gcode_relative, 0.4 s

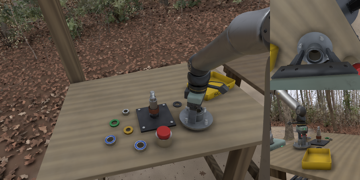R 504 -64 41, 0 0 -100, -80 59 0, 78. Base. Camera -8 187 539, 84 -3 -54, -12 -98 -13

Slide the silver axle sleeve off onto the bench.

G91 G1 X5.5 Y12.6 Z54.2 A0.0 B0.0 C2.9 S77.9
